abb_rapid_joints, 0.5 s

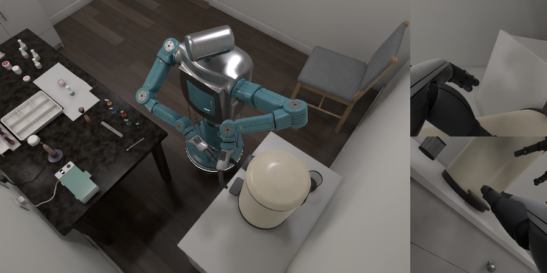R joints 66 5 -89 100 -153 32 -149, 364 226 865, 11 48 -87, 19 85 49, 29, tips 55 104 74, 27 143 97, 4 153 101. L joints -2 116 20 133 64 -81 49, 439 426 1066, -3 58 -82, -100 -5 1, 96, tips 15 12 123, 22 -104 125, 4 -106 125. Torso joints 252. Camera 868 643 2246, -37 -32 -87, -64 77 -1
T_ROB_R: MoveAbsJ [65.7,5.2,-88.6,100.5,-152.7,31.7,-148.5], vmax, fine, tool0;
T_ROB_R: g_MoveTo 29.2;
T_ROB_R: Set_thumb [55.4,104.1,74.2];
T_ROB_R: Set_index [26.9,143.0,97.0];
T_ROB_R: Set_middle [3.9,153.4,101.4];
T_ROB_L: MoveAbsJ [-1.9,116.2,20.3,133.3,63.6,-80.9,48.7], vmax, fine, tool0;
T_ROB_L: g_MoveTo 96.0;
T_ROB_L: Set_thumb [15.1,11.9,123.1];
T_ROB_L: Set_index [21.6,-104.4,124.7];
T_ROB_L: Set_middle [3.8,-106.1,125.4];
Set_torso [252.1];

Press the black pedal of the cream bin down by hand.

T_ROB_R: MoveAbsJ [68.3,20.1,-89.9,111.5,-148.5,27.7,-150.2], vmax, fine, tool0;
T_ROB_R: g_MoveTo 29.6;
T_ROB_R: Set_thumb [55.5,104.0,74.2];
T_ROB_R: Set_index [26.8,142.7,96.7];
T_ROB_R: Set_middle [4.0,153.4,101.3];
T_ROB_L: MoveAbsJ [-12.2,110.1,11.2,136.8,43.4,-79.9,57.3], vmax, fine, tool0;
T_ROB_L: Set_thumb [15.1,12.0,123.5];
T_ROB_L: Set_index [21.5,-105.0,124.8];
T_ROB_L: Set_middle [3.8,-106.3,125.4];
